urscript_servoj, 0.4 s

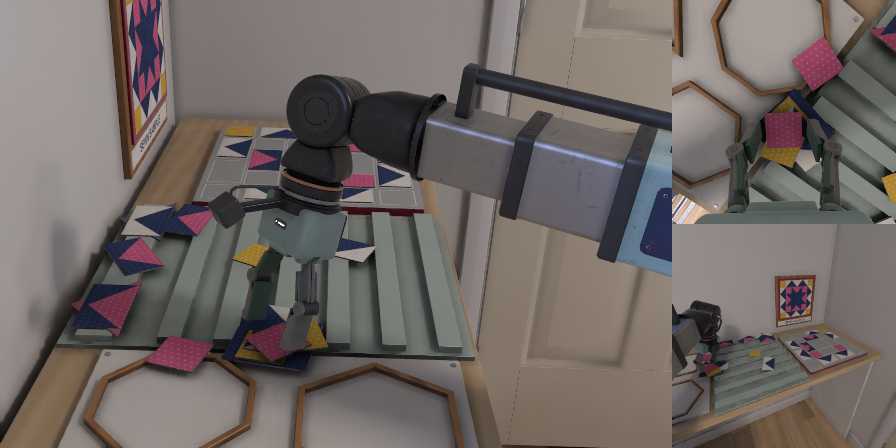R joints -15 95 69 67 16 -87 117, 635 221 49, 5 30 -95, 98 -20 -1, 58. Torso joints 546. Base. Camera 141 730 510, 57 -70 -44, -76 -65 4
servoj([-0.2618, 1.6537, 0.069, 0.067, 0.2788, -1.5257, 2.0386])
rq_move(100)
set_torso([0.546])
set_base([0.000, 0.000, 0.0000])

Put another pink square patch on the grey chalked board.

servoj([-0.2585, 1.6364, 0.068, 0.066, 0.2867, -1.5115, 2.0273])
set_base([0.000, 0.000, 0.0001])
